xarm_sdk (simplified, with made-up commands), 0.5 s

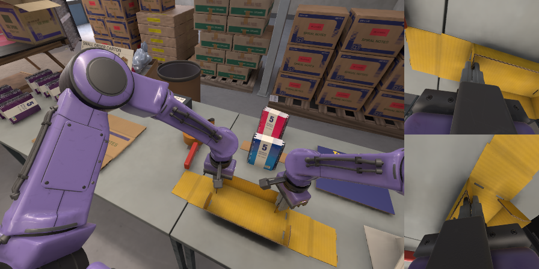R 508 -65 51, 0 0 -100, -75 -66 0, 7. L 491 153 53, 0 0 -100, 12 -99 0, 5. Base. Head 26 43. Camera 124 36 638, 66 32 -68, 44 -90 0
right.set_servo_cartesian([507.9, -64.6, 50.6, 179.8, 0.1, -48.9])
right.set_gripper_position(60)
left.set_servo_cartesian([491.0, 152.8, 52.6, -179.8, -0.1, 7.0])
left.set_gripper_position(48)
base.move(0.0, 0.0, 0.0)
head.move(26.1, 42.6)

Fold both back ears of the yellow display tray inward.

right.set_servo_cartesian([493.8, -94.2, 50.3, 180.0, 0.0, -4.7])
right.set_gripper_position(67)
left.set_servo_cartesian([506.2, 124.5, 50.3, -180.1, -0.2, 49.7])
left.set_gripper_position(68)
